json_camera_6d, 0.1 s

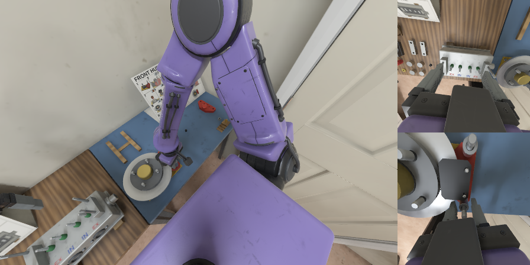R -108 134 608, 0 56 83, 43 -75 51, 35. L -485 230 346, 0 56 83, 70 -60 40, 94. Base. Head -46 56. Camera 659, 0 -56 -83
{"right": {"position": [-0.108, 0.134, 0.608], "rotation": [-0.904, -0.357, 0.234, 0.427, -0.750, 0.505], "gripper": 0.035}, "left": {"position": [-0.485, 0.230, 0.346], "rotation": [-0.716, -0.580, 0.388, 0.698, -0.596, 0.397], "gripper": 0.094}, "base": [0.000, 0.000, 0.000], "head": [-0.800, 0.982]}

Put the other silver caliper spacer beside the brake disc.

{"right": {"position": [-0.109, 0.134, 0.608], "rotation": [-0.904, -0.357, 0.233, 0.427, -0.750, 0.505], "gripper": 0.034}, "left": {"position": [-0.485, 0.230, 0.346], "rotation": [-0.716, -0.580, 0.388, 0.698, -0.595, 0.398], "gripper": 0.094}, "base": [0.000, 0.000, -0.001], "head": [-0.798, 0.981]}
